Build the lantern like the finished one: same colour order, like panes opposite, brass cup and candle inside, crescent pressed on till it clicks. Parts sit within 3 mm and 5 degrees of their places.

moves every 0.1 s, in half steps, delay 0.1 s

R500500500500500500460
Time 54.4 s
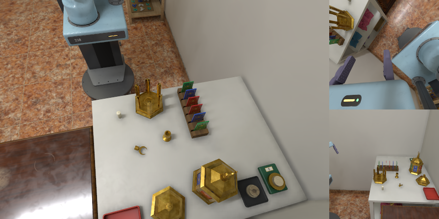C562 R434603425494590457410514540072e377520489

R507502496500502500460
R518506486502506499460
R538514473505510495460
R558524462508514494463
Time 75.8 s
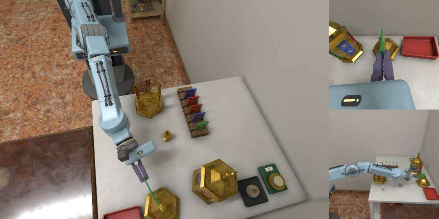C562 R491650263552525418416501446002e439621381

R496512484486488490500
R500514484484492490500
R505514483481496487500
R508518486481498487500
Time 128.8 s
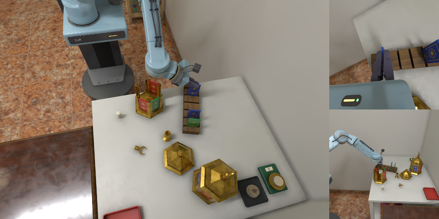C562 R541649357583556495494500400002e477576424

R490398499500508500500e483438533
R478402496500514500500e478434535
R463426490500524500500e479440538
R449456488500534500500e487452542
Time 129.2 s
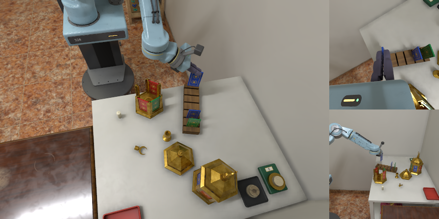C562 R536630355582556486483500401002e473562431

R445476487500538500500e493464542
R443488487500538500500
R442496486500538500500
R442500486500538500500
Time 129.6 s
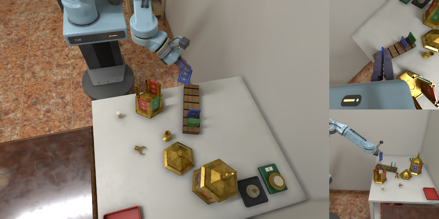C562 R526626353576555466459500409002e472557438

R443500487500538500500
R441500488500540500500
R441498488500538500500
R441498488500538500500
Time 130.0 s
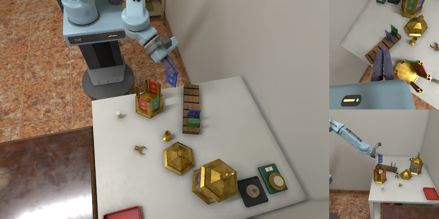C562 R511626350562555444432500426002e472553446

R441500488500538500500
R441500488500538500500e513506530
R439500488500540500500e513508528
R441498490499538502500e510506523
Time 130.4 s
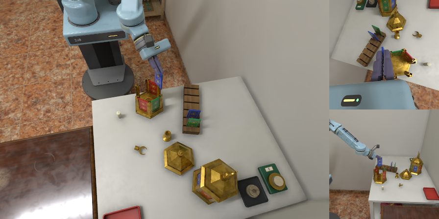C562 R500626348546555431416501445002e473553450

R439498490501538502500e509504519
R441500490502538501500e510506515
R440500492500538500500e509506513
R444502493500536500500
